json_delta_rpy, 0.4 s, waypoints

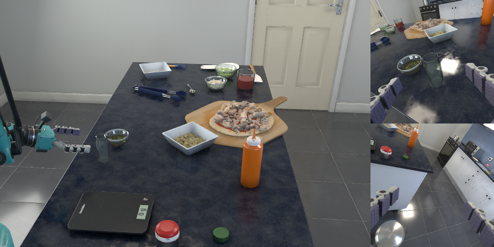R 400 -65 261, 52 77 -37, 85 -44 29, 116. L 44 791 98, 79 51 -34, 55 -84 0, 115. Camera 473 -328 763, -7 88 -46, 100 8 0

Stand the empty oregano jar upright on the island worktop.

{"right": {"position": {"x": 0.2, "y": 0.3, "z": -0.1}, "rotation": {"roll": 0.1, "pitch": 0.0, "yaw": 0.0}}, "left": {"position": {"x": -12.7, "y": -8.8, "z": 38.4}, "rotation": {"roll": 0.1, "pitch": -0.2, "yaw": -0.1}}}
